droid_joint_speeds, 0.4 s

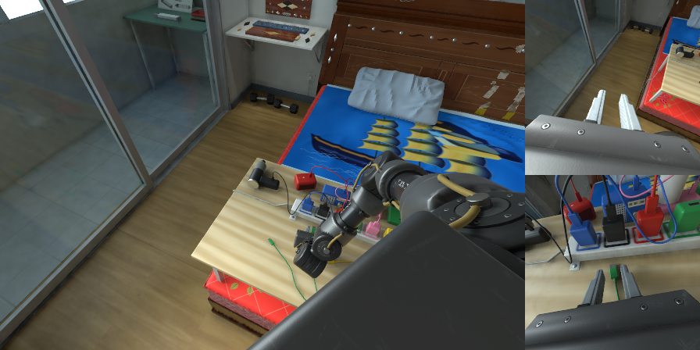R joints 43 44 -121 91 0 -86 -24, 387 -460 790, 50 -64 -59, -79 -61 0, 29. L joints 97 70 -116 117 -20 -13 78, 573 327 1147, 65 -44 -62, -66 -72 -19, 25. Torso joints 907. Base. Head -35 48. Camera 115 -45 1601, 55 -38 -74, -57 -82 0

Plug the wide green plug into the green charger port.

[-0.03, -0.04, 0.00, -0.14, 0.01, 0.09, 0.01, 0.73, 0.00, 0.00, 0.00, 0.00, 0.00, 0.00, 0.00, 0.77, 0.000, 0.000, 0.000, 0.000, 0.00, 0.00]
